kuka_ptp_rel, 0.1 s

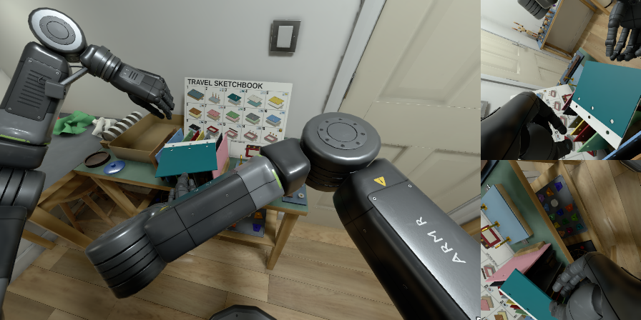R joints 111 -15 -96 107 48 -101 -76, 428 167 938, 97 23 0, 3 -12 -99, 13, tips 15 33 124, 21 60 125, 4 60 125, -12 61 122, -28 63 109. L joints 94 44 -41 76 101 -97 -71, 581 257 1040, 42 -6 -91, 14 99 0, 1, tips 15 -35 125, 16 -58 126, 7 -44 74, -10 -41 66, -22 -39 60. Torso joints 173. Base. Head 4 33. Camera 172 9 1258, 73 6 -68, 7 -100 -1

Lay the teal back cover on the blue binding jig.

R: PTP_REL {A1 -0.73, A2 0.23, A3 0.28, A4 -1.37, A5 -0.89, A6 0.53, A7 -1.62}
R: GRIP(12.9)
L: PTP_REL {A1 0.08, A2 -0.02, A3 0.01, A4 -0.04, A5 0.00, A6 -0.04, A7 0.01}
L: GRIP(1.2)
